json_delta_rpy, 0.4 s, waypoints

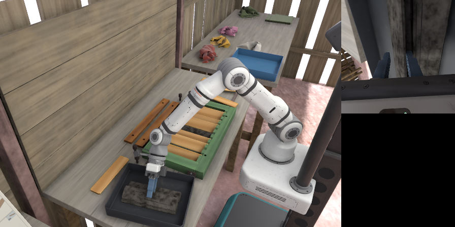R 425 515 843, -19 61 -77, 21 -74 -64, 30. Base. Camera 13 1078 1733, 41 -70 -58, -86 -52 2

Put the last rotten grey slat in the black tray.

{"arm": {"position": {"x": 5.4, "y": -21.4, "z": 40.8}, "rotation": {"roll": -0.1, "pitch": 0.0, "yaw": -0.2}}}
